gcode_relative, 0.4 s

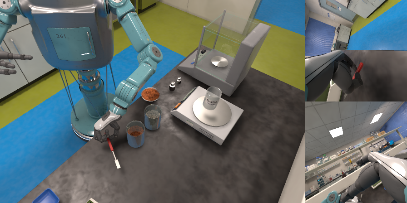R 493 -77 325, 9 99 -10, 93 -5 38, 96, tips 15 -12 123, 21 106 124, 4 106 125. L 649 175 38, 42 9 -90, -29 95 -5, 1, tips 18 -34 106, 19 -55 108, 6 -44 65. Camera 1074 281 780, -64 10 -76, 11 99 4

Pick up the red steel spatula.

T1 G91 G1 X-0.7 Y-0.3 Z42.3 A0.0 B-0.1 C0.0 S96.0
T2 G91 G1 X0.4 Y0.1 Z42.4 A0.0 B0.0 C0.0 S0.3
